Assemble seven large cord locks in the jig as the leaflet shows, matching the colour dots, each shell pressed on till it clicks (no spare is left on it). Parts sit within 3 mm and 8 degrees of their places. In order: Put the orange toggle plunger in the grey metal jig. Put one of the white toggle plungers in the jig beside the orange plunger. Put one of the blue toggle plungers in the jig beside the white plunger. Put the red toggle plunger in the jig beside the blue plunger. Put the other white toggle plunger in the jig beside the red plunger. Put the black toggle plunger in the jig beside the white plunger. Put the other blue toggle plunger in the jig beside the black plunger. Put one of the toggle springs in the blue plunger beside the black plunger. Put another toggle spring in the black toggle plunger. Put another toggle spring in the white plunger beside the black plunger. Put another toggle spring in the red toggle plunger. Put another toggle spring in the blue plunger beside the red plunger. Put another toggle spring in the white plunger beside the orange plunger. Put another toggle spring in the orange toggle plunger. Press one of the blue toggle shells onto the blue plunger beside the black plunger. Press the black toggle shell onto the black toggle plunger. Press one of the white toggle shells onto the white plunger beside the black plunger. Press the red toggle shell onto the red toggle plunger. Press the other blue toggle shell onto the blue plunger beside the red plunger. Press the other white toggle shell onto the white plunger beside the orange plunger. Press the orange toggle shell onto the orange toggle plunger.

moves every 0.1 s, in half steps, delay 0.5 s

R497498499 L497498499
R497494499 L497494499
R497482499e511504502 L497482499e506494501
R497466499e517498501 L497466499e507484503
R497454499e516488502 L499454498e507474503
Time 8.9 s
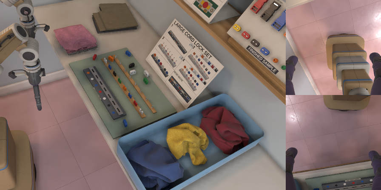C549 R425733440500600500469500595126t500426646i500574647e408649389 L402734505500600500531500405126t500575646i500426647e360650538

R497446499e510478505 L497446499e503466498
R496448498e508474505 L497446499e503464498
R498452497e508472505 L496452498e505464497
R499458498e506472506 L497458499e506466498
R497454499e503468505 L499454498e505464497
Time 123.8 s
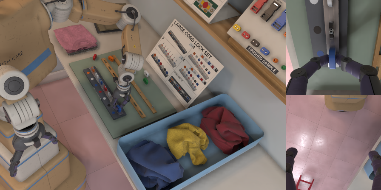C549 R449700352500600500562500579126t500426646i500574647e399624334 L510775465496600497585505553004t500509645i500488646e507677513

hold
Lt500481491i500529485
Lt500491496i500515494
Lt500500499i500500501
Lt500502500i500498500
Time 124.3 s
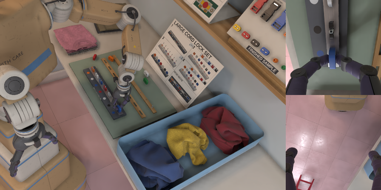C549 R449700352500600500562500579126t500426646i500574647e399624334 L510775465496600497585505553005t500509645i500488646e507677513

Lt500504500i500496500
Lt500507500i500494499
Lt500508500i500494500
Lt500505500i500497500
hold
L496486500
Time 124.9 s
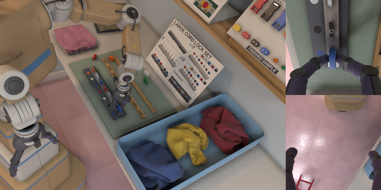C549 R449700352500600500562500579126t500426646i500574647e399624334 L510775465496600497584505553010t500513646i500486646e507677513

L497468502
L500460519500506500500
L504462547500516500500
L508474578502528499500
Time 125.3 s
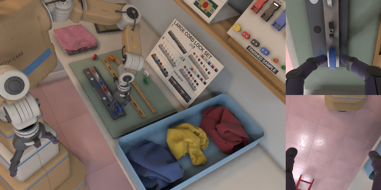C549 R449700352500600500562500579126t500426646i500574647e399624334 L510775465496600497584505553022t500520646i500481646e508677513

L512486597501540497500
L513494608502550499500
L513498608502556499500
L514498607501560497500
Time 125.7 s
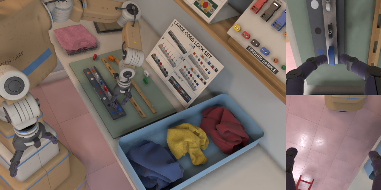C549 R449700352500600500562500579126t500426646i500574647e399624334 L511768470496600497587505549022t500520646i500481646e506673518

L514496610501564497500
L513496608501566497500
L512496611501570497500
L513496613500568496500
